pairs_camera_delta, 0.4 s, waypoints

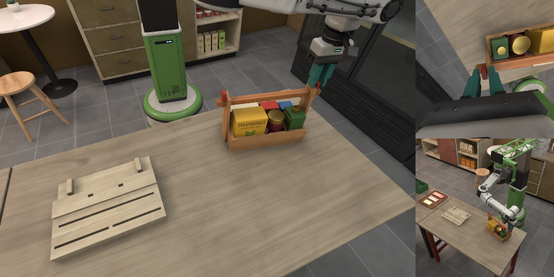R 324 -169 647, 1 66 75, -99 13 -10, 22. Base. Camera 571, -1 -66 -75

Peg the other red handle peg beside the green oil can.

position x=+1 y=-3 z=-4 rotation rx=+0.1 ry=+0.0 rz=+0.0 grip=+1 | base forward=+0 left=+0 turn_left=+0.0
